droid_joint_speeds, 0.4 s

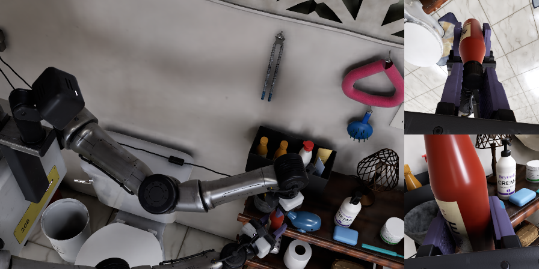R joints 53 -18 -38 35 -63 22 -98, 695 228 1000, 54 84 1, 84 -54 0, 39. L joints 81 -24 55 57 116 109 23, 685 215 1117, 1 0 -100, 75 -66 1, 23. Torso joints 375. Base. Camera 627 -462 2281, -15 58 -80, 95 31 5

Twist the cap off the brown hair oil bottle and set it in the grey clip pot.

[0.00, 0.00, 0.00, 0.00, 0.00, 0.00, 0.00, 1.00, 0.08, 0.02, 0.13, -0.13, -0.08, -0.08, 2.21, 1.00, 0.001, 0.000, 0.000, 0.000]
